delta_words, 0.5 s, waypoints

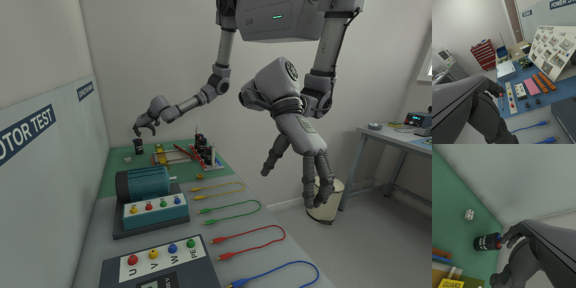R -369 380 1028, -3 88 48, -100 -1 -5, 61, tips 15 9 124, 24 84 125, 5 84 125, -11 40 66, -27 38 59. L 144 224 335, -16 98 -11, -52 1 85, 96, tips 15 12 123, 26 -105 124, 5 -106 125, -16 -106 122, -40 -102 103. Base. Camera 499, 1 39 92, 100 -2 0

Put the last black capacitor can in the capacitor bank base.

R left 54 down 6 near 12 tipnear 2 ccw 3 close 1t500500500i500500500m500500500r500500500l500501499 L right 0 B500500500
